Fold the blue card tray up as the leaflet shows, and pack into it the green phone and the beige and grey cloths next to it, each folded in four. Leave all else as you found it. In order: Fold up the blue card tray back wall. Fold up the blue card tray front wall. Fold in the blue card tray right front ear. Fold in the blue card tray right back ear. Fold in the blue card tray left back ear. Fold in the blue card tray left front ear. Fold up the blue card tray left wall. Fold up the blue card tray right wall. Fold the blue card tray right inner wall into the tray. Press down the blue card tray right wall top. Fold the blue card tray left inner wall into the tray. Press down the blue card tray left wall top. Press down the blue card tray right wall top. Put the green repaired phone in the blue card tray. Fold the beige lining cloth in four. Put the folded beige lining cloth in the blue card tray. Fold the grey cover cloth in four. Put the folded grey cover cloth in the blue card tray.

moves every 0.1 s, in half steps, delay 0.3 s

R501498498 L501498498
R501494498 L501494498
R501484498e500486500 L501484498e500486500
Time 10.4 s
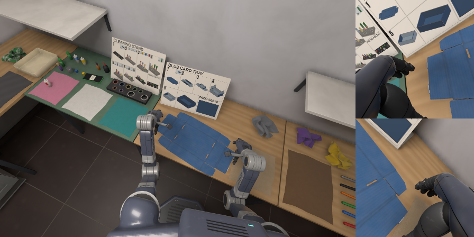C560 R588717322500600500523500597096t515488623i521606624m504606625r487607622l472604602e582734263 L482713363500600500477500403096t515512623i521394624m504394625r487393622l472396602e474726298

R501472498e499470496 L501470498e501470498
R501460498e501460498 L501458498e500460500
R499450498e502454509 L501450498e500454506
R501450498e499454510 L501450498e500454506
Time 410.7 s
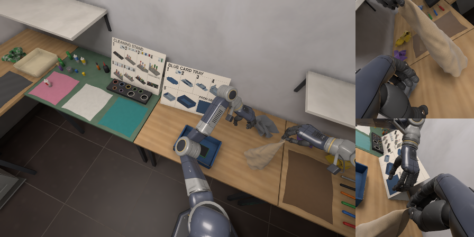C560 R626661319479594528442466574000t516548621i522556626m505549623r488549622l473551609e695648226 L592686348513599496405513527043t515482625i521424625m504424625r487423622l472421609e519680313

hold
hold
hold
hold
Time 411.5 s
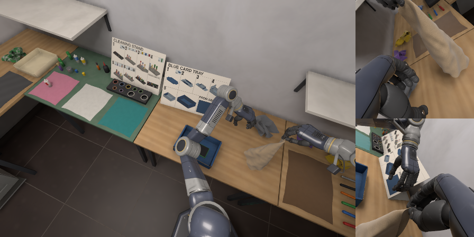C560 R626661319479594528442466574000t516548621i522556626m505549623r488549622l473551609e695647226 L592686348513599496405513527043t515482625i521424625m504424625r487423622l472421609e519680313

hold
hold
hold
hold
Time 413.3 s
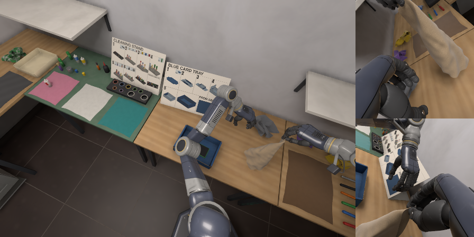C560 R626661319479594528442466574000t516548621i522556626m505549623r488549622l473551609e695647226 L592686348513599496405513527043t515482625i521424625m504424625r487423622l472421609e519680313

hold
hold
hold
hold
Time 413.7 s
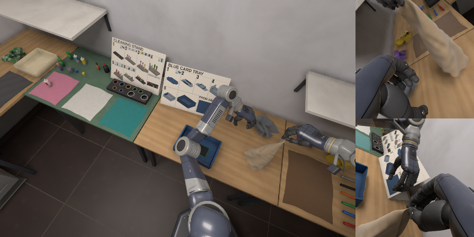C560 R626661319479594528442466574000t516548621i522556626m505549623r488549622l473551609e695647226 L592686348513599496405513527043t515482625i521425625m504424625r487423622l472421609e519680313

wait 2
R501498498500504500500 L498502491502500499500
R504498499502508501500e502510499 L499504483504500499500
R506500500502514501500e502512501 L497508476507500498500
R506502500502518501500 L497512470511500497500
R506500502504522501500e502496492 L497514461513500498500
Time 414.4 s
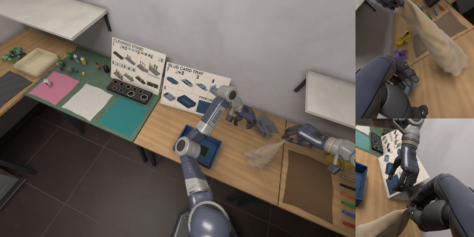C560 R626661319480594528443466575000t516548621i522556626m505549623r488549622l473551609e695647226 L592686348513599496405513527043t515482625i521424625m504424625r487423622l472421609e518680313

R506500502504526499500e501500498 L498514458513500498500
R508502502504526499500e499504504 L501516456514498496500
R510502503504526499500e498504506 L502518459514498496500
R510500503504528499500e499498504 L502518459513500498500
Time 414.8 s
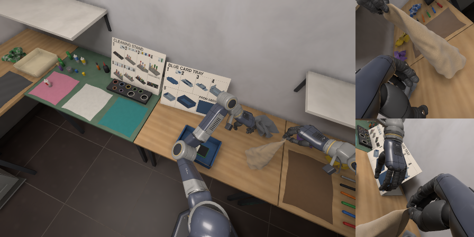C560 R628662320484593533456463582000t516548621i522556626m505549623r488549622l473551609e695648225 L592689340514599505405512529043t515482625i521425625m504424625r487423622l472421609e513689309

R507500504504526501500e498500508 L504516457513500498500
R507502504504526501500e496504513 L504516457514500496500
R508504502504528499500e496500513 L504518457514500496500
R508502502504526499500 L506518460513500498500
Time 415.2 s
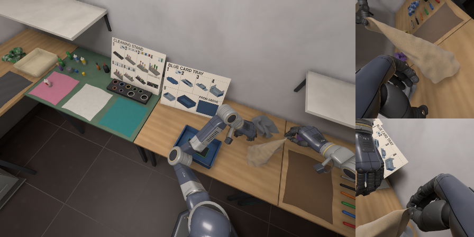C560 R631662322491592538474461588000t516548621i522556626m505549623r488549622l473551609e695648225 L592693332517597516405512529043t515482625i521425625m504424625r487423622l472421609e510696305

R507502504504526499500e492498520 L505518462513500498500
R507502504504528499500e489508530 L507520462514500496500
R505502504504526499500e487504529 L511520464513502498500
R507502504504526499500 L510518466513502498500
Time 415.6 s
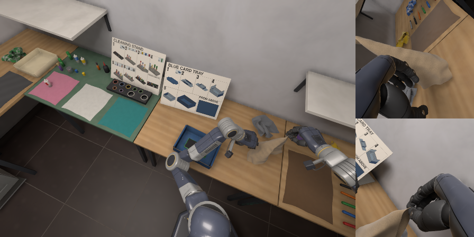C560 R633663323499591542492458590000t516548621i522556626m505549623r488549622l473551609e694647229 L594697324519594527405511530043t515482625i521425625m504424625r487423622l472421609e507703300

R509504505504526501500 L511520464513500498500
R508502502504526501500 L513520462513500498500
R508502502504528499500 L515520463513500498500
R507502504504526499500 L517522465513502500500
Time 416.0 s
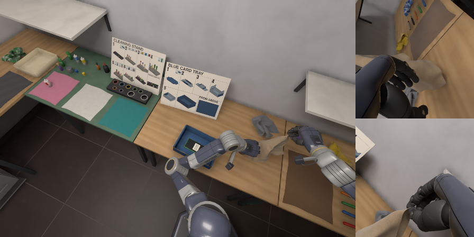C560 R635664325508589545510455589000t516548621i522556626m505549623r488549622l473551609e691647234 L596702316521591536406510532043t515482625i521425625m504424625r487423622l472421609e507709295

R509502505502526499500e479482527 L519522466513502500500
R509502505502526499500e477480527 L519522464513500498500
R507502504504526499500e477486529 L517522463513500498500
R507502504504524499500e477492529 L518518468513502498500
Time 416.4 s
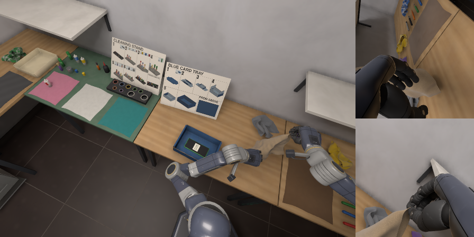C560 R637664326516588545526453584000t516548621i522556626m505549623r488549622l473551609e688645238 L599706310522587544406508533043t515482625i521425625m504424625r487423622l472421609e508713292

R505502504504522501500e480494525 L519514472511502497500
R504502501502516501500 L513510477509500498500
R502500501501510498500 L508508486
R502500501501506498500 L504504493502500499500
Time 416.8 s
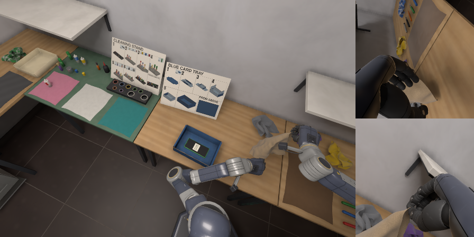C560 R639665327524587543542450576000t516548621i522556626m505549623r488549622l473551609e683642244 L604711303524582552406506534043t515482625i521425625m504424625r487423622l472421609e510718287

R501498498
L499498498
hold
hold
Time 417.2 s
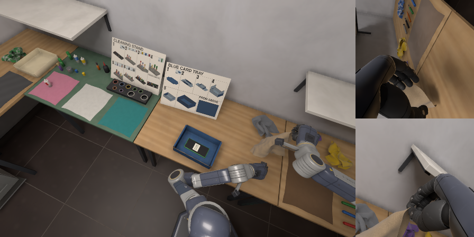C560 R640665328529586542548449571000t516548621i522556626m505549623r488549622l473551609e681641247 L606712300525579556406505534043t515482625i521425625m504424625r487423622l472421609e511720284

hold
L498500499
hold
hold
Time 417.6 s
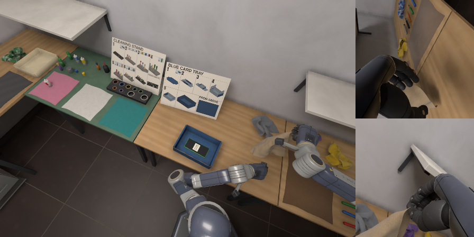C560 R640665328529586542548449571000t516548621i522556626m505549623r488549622l473551609e681641247 L606712300525579556406505534043t515482625i521425625m504424625r487423622l472421609e511720284

L500500500
hold
hold
hold
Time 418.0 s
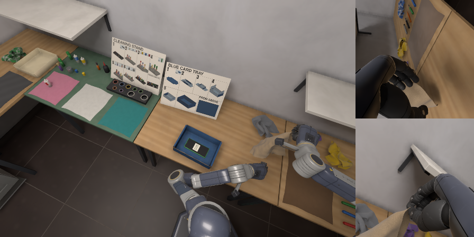C560 R640665328529586542548449571000t516548621i522556626m505549623r488549622l473551609e681641247 L606713300525579556406505534043t515482625i521425625m504424625r487423622l472421609e511720284

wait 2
R496500499499500502500 L506500495499496502500
R491500502 L514500494501492502500t500502500i500498500m500498500r500499500l500499500
R487498502499498502500 L525498493501486502500
R484498504498498501500 L533496493501482502500t500503500i500497500m500497500r500497500l500497500
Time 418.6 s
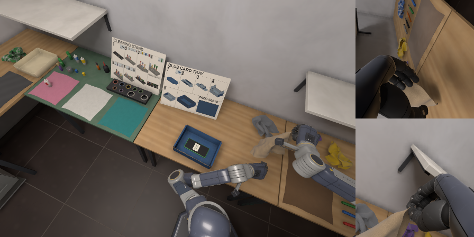C560 R640665328529586542548449571000t516548621i522556626m505549623r488549622l473551609e681641247 L606713300525579556406505534043t515482625i521425625m504424625r487423622l472421609e511720284

R480498504498498501500 L542492494503478503500
R478498504498496501500 L545490495503474503500t500503500i500497500m500497500r500497500l500497500
R478498504498496501500 L549490496501474502500
R477498506498496501500 L551490497501474502500t500503500i500497500m500497500r500497500l500497500
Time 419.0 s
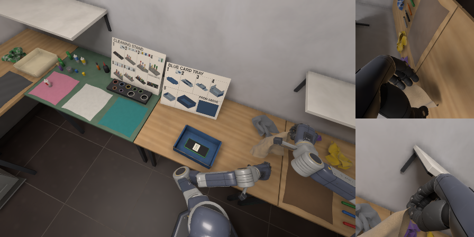C560 R638665329527587541548451573000t516548621i522556626m505549623r488549622l473551609e679641249 L611712300517579558403503525047t515484625i521423625m504422625r487422622l472420609e519718289

R477498506497498503500e486494511 L551488499503474503500
R478498504497498503500 L551486499504474501500t500502500i500498500m500498500l500498500
R476498503498496501500 L551484503504476501500
R477498506498496501500 L553482510502476501500t501502500i500498500m500498500r500498500l500498500
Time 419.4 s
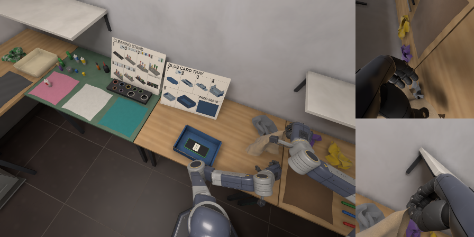C560 R633665330525588540547453575000t516548621i522556626m505549623r488549622l473551609e677641252 L621711299503579561400500505053t515487625i521420625m504419625r487419622l472417609e536712295

R477498506498496501500 L554482521502476501500
R478498504498498501500 L553482531502476499500i500498500
R478498504498498501500 L550480534502478499500t500501500e550458500
R480498502498498501500 L547480533502482499500
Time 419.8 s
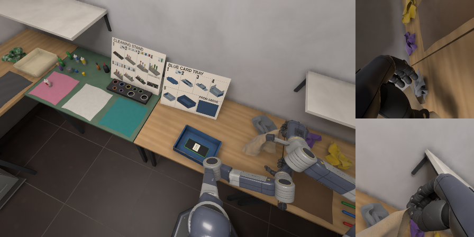C560 R628665332522590538546456577000t516548621i522556626m505549623r488549622l473551609e673641255 L634707301488578562402499482057t515489625i521417625m504417625r487417622l472414609e558703297

R485498502498498501500 L536484526502486499500
R490498499 L524488518502492501500
R492498498 L512494508500496500500
hold
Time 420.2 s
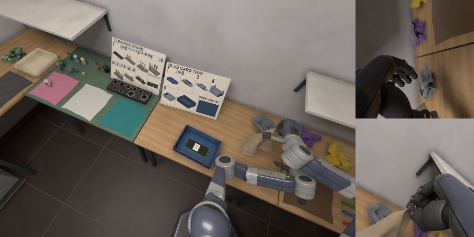C560 R624665333521591537545458579000t516548621i522556626m505549623r488549622l473551609e671641257 L644703308479577560405499468059t515490625i521416625m504416625r487416622l472413609e566696296

hold
L496498499
hold
hold
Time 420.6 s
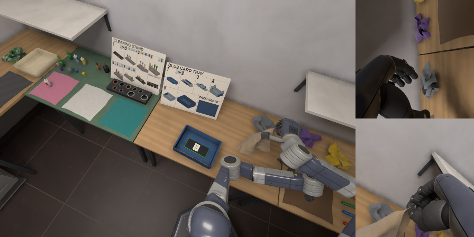C560 R622665333520591536545459579000t516548621i522556626m505549623r488549622l473551609e670641258 L648702310476577559407499464059t515490625i521416625m504416625r487416622l472413609e570693295

hold
hold
hold
hold
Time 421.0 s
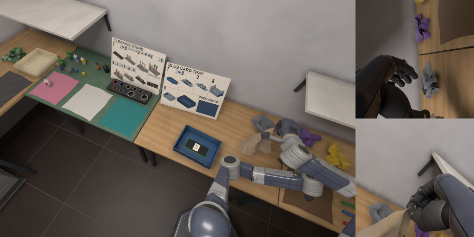C560 R622665333520591536545459579000t516548621i522556626m505549623r488549622l473551609e670641258 L648702311476577559407499464059t515490625i521416625m504416625r487416622l472413609e569693295

hold
hold
hold
hold
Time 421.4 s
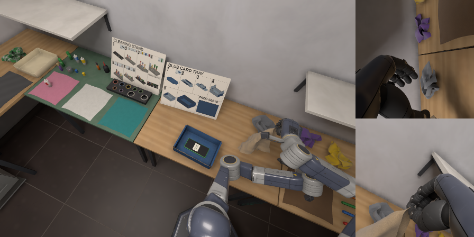C560 R622665333520591536545459579000t516548621i522556626m505549623r488549622l473551609e670641258 L648702310476577559407499464059t515490625i521416625m504416625r487416622l472413609e569693295

hold
hold
hold
hold
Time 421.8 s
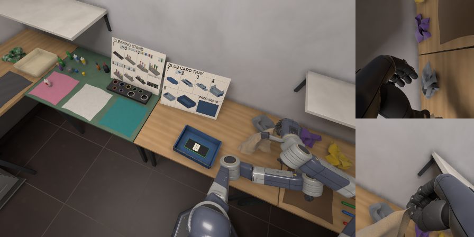C560 R622665333520591536545459579000t516548621i522556626m505549623r488549622l473551609e670641258 L648702310476577559407499464059t515490625i521416625m504416625r487416622l472413609e569693295

hold
hold
hold
hold
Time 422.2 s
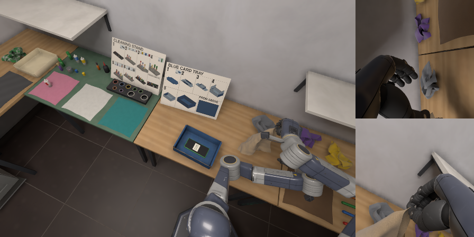C560 R622665333520591536545459579000t516548621i522556626m505549623r488549622l473551609e670641258 L648702310476577559407499464059t515490625i521416625m504416625r487416622l472413609e569693295

hold
hold
hold
hold
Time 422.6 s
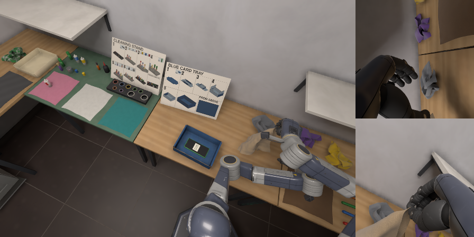C560 R622665333520591536545459579000t516548621i522556626m505549623r488549622l473551609e670641258 L648702310476577559407499464059t515490625i521416625m504416625r487416622l472413609e569693295

hold
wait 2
L494506505501498498500t500499500i500501500m500501500r500501500l500501500
L490514514501496498500t500494499i500503500m500502499r500504500l500505500
L481520521498492499500t500497500i500504500m500503500r500503500
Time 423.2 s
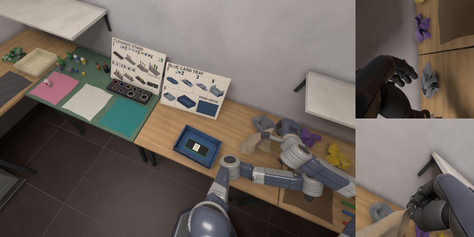C560 R622665333520591536545459579000t516548621i522556626m505549623r488549622l473551609e670641258 L648702310476577559407499464059t515490625i521416625m504416625r487416622l472413609e569693295

R498498499 L474524525496488499500t500496500m500502500r500505500l500505500
L466526529496486499500t500490499i500506500m500504500
L460522530498488499500t499500500i500501500m500502500r500504500l500502500
L457516525498492499500t500495500i500503500m500502500
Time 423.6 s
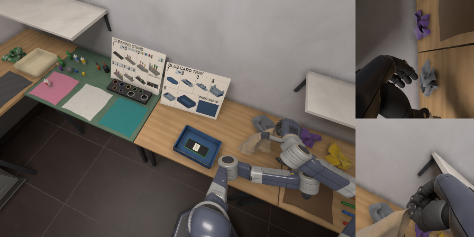C560 R622665333520591536545459579000t516548621i522556626m505549623r488549622l473551609e670641258 L646705313475577558408499461054t515486624i521418625m504418625r487419622l472418609e567695296

L458512521t500502500m500503500
L466506515t500494500i500503500m500501500
L475502507t500501500i500501500m500502500
L487502502
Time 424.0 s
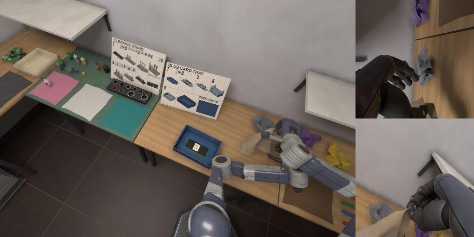C560 R622665333520591536545459579000t516548621i522556626m505549623r488549622l473551609e670641258 L636710320470579554412499453046t515482624i521422625m504421625r487423622l472420609e559701297

hold
hold
Lt500496500i500504500m500504500r500504499l501505500
L499498498t500497500i500502500m500501500
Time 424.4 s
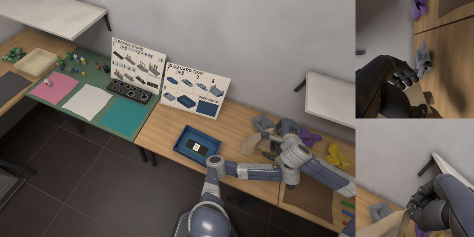C560 R622665333520591536545459579000t516548621i522556626m505549623r488549622l473551609e670641258 L632711322470579554412499453043t515482624i521424625m504423625r487423622l472420609e556702298

Lt501490499i500505500m500502500
Lt500499500i500501500
Lt500493499i500504500m500503500
Lt499503500i500500501m500502500
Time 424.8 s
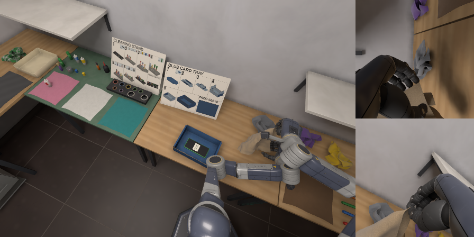C560 R622665333520591536545459579000t516548621i522556626m505549623r488549622l473551609e670641258 L632711322470579554412499453037t515478624i521427625m504425625r487427621l473425609e556702298

Lt500497500i500502500m500501500r500505500l500505500
Lt500500501i500503500m500503500r500503500l500504500
Lt500498500m500501500r500504500l500504500
Lt501491498i500507498m500503499
Lt500499500i500501500m499500500
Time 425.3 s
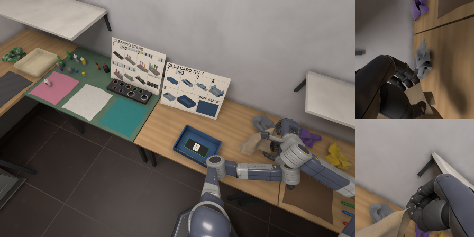C560 R622665333520591536545459579000t516548621i522556626m505549623r488549622l473551609e670641258 L632711322470579554412499453032t515475624i521429626m504428625r487429621l473428609e556702298

Lt500493499i500504500m500502500
Lt499502501i500500501m500502501r500502500l500503500
Lt499499501i500503500m500504500r500504500l500504500
Lm500505500
Lt500501500i500501500m500501500
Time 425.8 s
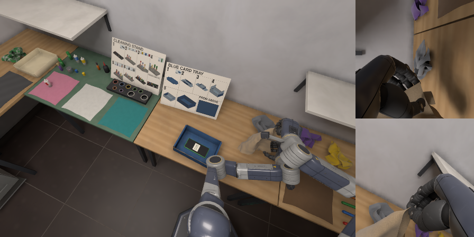C560 R622665333520591536545459579000t516548621i522556626m505549623r488549622l473551609e670641258 L632711322470579554412499453021t515469623i521435625m504431625r487432621l473431609e556702298

Lt501494498i500504499m500502499
Lt500499500i500501500m500502500
Lt500496499i500501500m500501500r500505500l500505500
Lt500501501i500501501m500502501r500502501l500503500
Lt500498500i500503500m500504500r500504500l500504500
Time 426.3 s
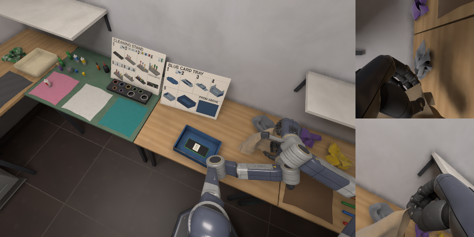C560 R622665333520591536545459579000t516548621i522556626m505549623r488549622l473551609e670641258 L632711322470579554412499453016t515468623i521438625m504435625r487436621l473434609e556702298

Lt500499501i500503500m500505500r500502500
Lt500497499m500501499
Lt501490497i500506498m500502499
Lt500499500i500501500m500501500r500505500l500504500
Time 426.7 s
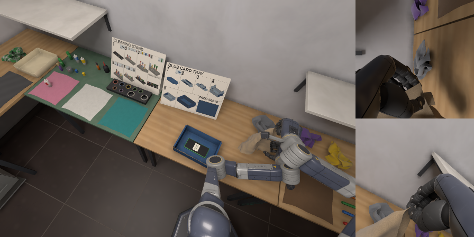C560 R622665333520591536545459579000t516548621i522556626m505549623r488549622l473551609e670641258 L632711322470579554412499453012t515466624i521441625m504439625r487440621l473438609e556702298

Lt500495499i500503499m500502500l500505500
Lt499502502i500501501m500503501r500505500
Lt499500502i500503501m500504501r500505500l500505500
Lt500500501m500504500r500505500l500504500
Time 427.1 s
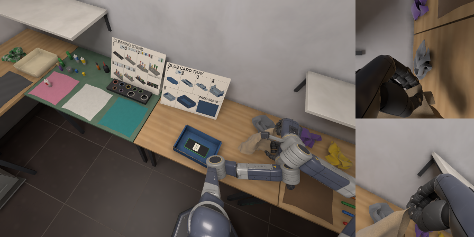C560 R622665333520591536545459579000t516548621i522556626m505549623r488549622l473551609e670641258 L632711322470579554412499453004t516461623i521444625m504441625r487443622l472441609e556702298

Lt500496500i500505500m500505500r500505500l500505500
Lt500494500i500506500m500505500r500505500l500505500
Li500506499m500505500
Lt500493500i500507498m500506500
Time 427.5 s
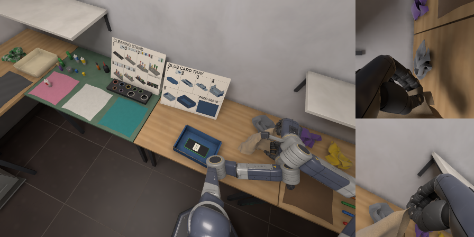C560 R622665333520591536545459579000t516548621i522556626m505549623r488549622l473551609e670641258 L632711322470579554412499453000t515461624i521446626m504446625r487450622l472447609e556702298

Lt500493498i500505498m500501499
Lt502486495i499509497m501503498
Lt503476492i498513495m501507497
Lt503472490i498514494m501508497
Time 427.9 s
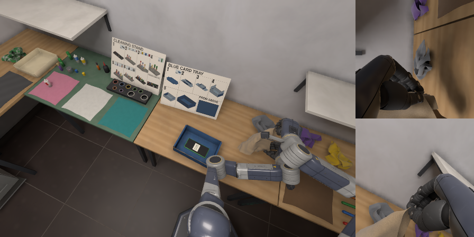C560 R622665333520591536545459579000t516548621i522556626m505549623r488549622l473551609e670641258 L632711322470579554412499453000t514461626i522449626m504450626r487453622l472451609e556702298

hold
hold
Lm500509496
hold
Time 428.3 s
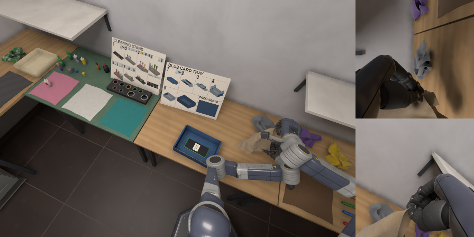C560 R622665333520591536545459579000t516548621i522556626m505549623r488549622l473551609e670641258 L632711322470579554412499453000t514459626i522450626m504450626r487453622l472451609e556702298

Lt504475490
hold
hold
hold
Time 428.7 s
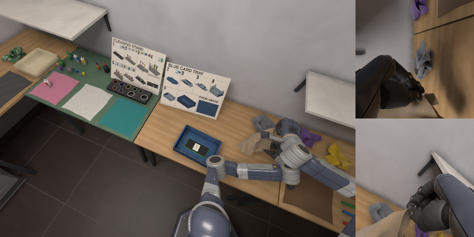C560 R622665333520591536545459579000t516548621i522556626m505549623r488549622l473551609e670641258 L632711322470579554412499453000t513457625i523451625m503450627r487453622l472451609e556702298

hold
hold
hold
hold
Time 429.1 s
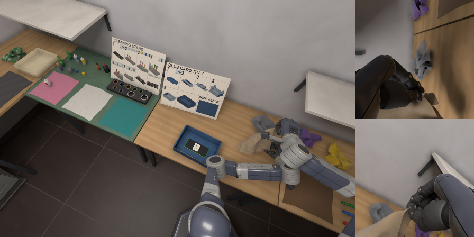C560 R622665333520591536545459579000t516548621i522556626m505549623r488549622l473551609e670641258 L632711322470579554412499453000t513457625i523451625m503450627r487453622l472451609e556702298

hold
hold
hold
hold
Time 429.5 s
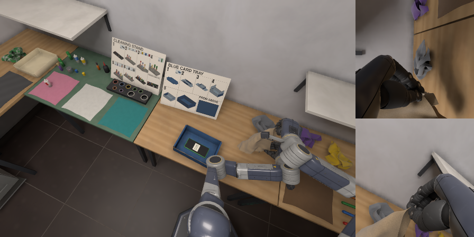C560 R622665333520591536545459579000t516548621i522556626m505549623r488549622l473551609e670641258 L632711322470579554412499453000t513457625i523451625m503450627r487453622l472451609e556702298

hold
R503498497500498500500 L494496492500506500500
R507500496 L487496481500512500500e480504504
R514500496500496500500 L481494471501520498500
R520500496500496500500 L476492463501528498500
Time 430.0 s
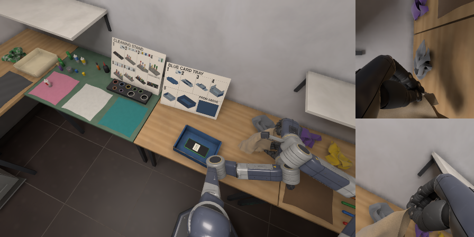C560 R622665333520591536544459579000t516548621i522556626m505549623r488549622l473551609e670641257 L632711322470579554412499453000t513457625i523451625m503450627r487453622l472451609e555703298

R523502494500496500500 L471492458500534500500
R526502491500494500500 L469488457500536500500
R526504489500494500500e530502471 L468486461500536500500
R525504487500494500500e527504473 L468486467499538502500
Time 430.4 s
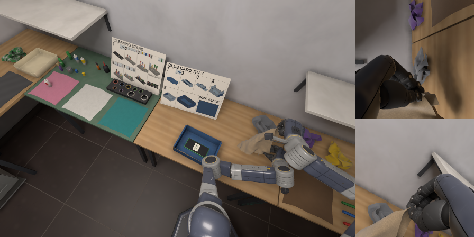C560 R626665333519591537542459581000t516548621i522556626m505549623r488549622l473551609e675642254 L628710315481579559405500470000t513457625i523451625m503450627r487453622l472451609e547706298

R522504482500494500500e527508473 L468486474499538504500
R519506479500494500500 L468486480499536504500
R520506477500492500500 L469484486498536508500
R518506474500490500500 L469482491497536511500
